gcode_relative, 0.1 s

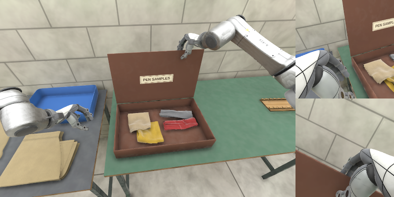R 780 -268 1208, 38 21 -90, 92 -1 39, 36, tips 14 25 134, 26 77 136, 7 77 135, -11 44 71. L 511 214 1033, 0 -44 -90, -100 0 0, 35, tips 14 -25 134, 25 -76 135, 7 -76 135, -11 -44 72. Base. Camera 135 -10 1512, 72 -9 -69, -12 -99 0

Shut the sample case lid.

T1 G91 G1 X-7.1 Y-0.3 Z1.0 A0.2 B-0.5 C0.1 S35.7
